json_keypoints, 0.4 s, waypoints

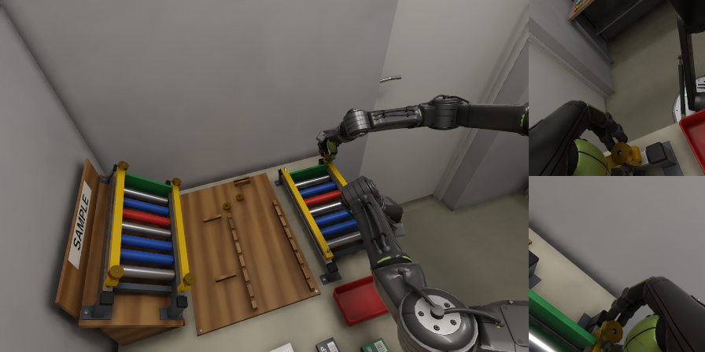R 577 -336 97, 0 0 -100, 63 -78 0, 24, tips 16 27 124, 24 66 125, 6 66 125, -10 42 56, -22 41 51. L 386 -62 95, 1 0 -100, 69 72 1, 23, tips 15 -28 125, 25 -66 126, 5 -65 125, -10 -43 56, -22 -42 51. Base. Camera 504 471 782, 26 -67 -70, -95 -31 -6
{"right": {"points": [576.5, -336.3, 217.4, 562.9, -319.4, 97.4, 590.4, -353.5, 97.4], "thumb": [15.5, 27.0, 124.5], "index": [23.8, 65.7, 124.9], "middle": [5.9, 66.0, 125.1], "ring": [-10.4, 42.3, 56.1], "little": [-21.9, 41.5, 50.9]}, "left": {"points": [385.0, -62.1, 215.4, 400.5, -46.2, 95.6, 370.9, -77.2, 95.3], "thumb": [14.9, -27.8, 124.5], "index": [24.6, -66.3, 126.0], "middle": [5.2, -65.0, 124.7], "ring": [-10.1, -43.5, 55.8], "little": [-22.1, -41.9, 50.9]}, "base": [0.0, 0.0, 0.000]}

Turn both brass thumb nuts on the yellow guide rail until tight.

{"right": {"points": [575.3, -336.7, 217.3, 551.4, -333.9, 97.4, 598.2, -338.9, 97.2], "thumb": [15.1, 25.3, 123.3], "index": [23.8, 66.7, 124.9], "middle": [5.9, 68.1, 125.0], "ring": [-10.4, 40.3, 59.1], "little": [-20.9, 39.5, 52.9]}, "left": {"points": [384.4, -61.3, 215.4, 386.7, -36.5, 95.5, 382.6, -85.3, 95.3], "thumb": [15.3, -24.7, 124.5], "index": [24.9, -69.3, 126.0], "middle": [4.7, -67.5, 124.8], "ring": [-10.1, -41.5, 58.8], "little": [-21.1, -39.9, 52.9]}, "base": [-0.2, 0.0, 0.000]}
